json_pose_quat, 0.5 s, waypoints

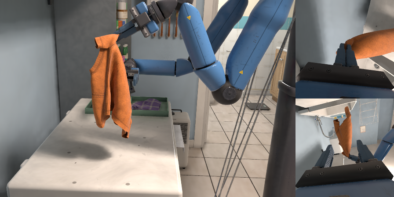R 561 -40 216, 0 100 -9, -100 0 0, 66. L 559 204 418, 85 0 -52, -52 11 -85, 6. Base. Camera 433 1150 502, 3 -96 -29, -100 -4 2
{"right": {"position": [0.561, -0.040, 0.216], "rotation": [0.478, -0.521, 0.522, 0.477], "gripper": 0.066}, "left": {"position": [0.559, 0.204, 0.418], "rotation": [0.364, -0.583, 0.649, -0.326], "gripper": 0.006}, "base": [0.000, 0.000, 0.000]}

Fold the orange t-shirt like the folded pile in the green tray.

{"right": {"position": [0.560, -0.040, 0.216]}, "left": {"position": [0.559, 0.203, 0.419], "rotation": [0.414, -0.461, 0.742, -0.255], "gripper": 0.004}}
